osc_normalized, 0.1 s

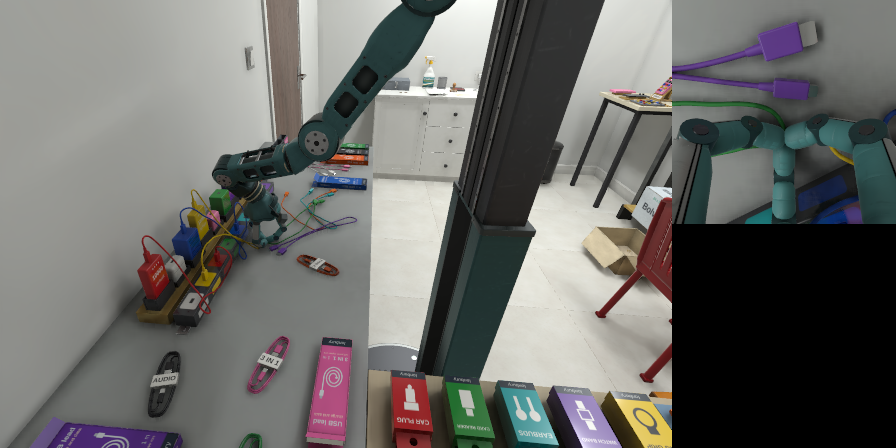R 437 -101 -2, 0 0 -100, 95 32 0, 1, tips 0 -8 137, 8 5 137, -8 5 137. Base. Camera 210 721 580, 3 -85 -53, -100 -4 1

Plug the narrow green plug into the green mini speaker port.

[0.000, 0.000, 0.000, 0.000, 0.000, 0.000, 1.00, 0.000, 0.000, 0.000, 0.000, 0.000, 0.000, 0.000, 0.000, 0.000, 0.000, 0.000, 0.000]
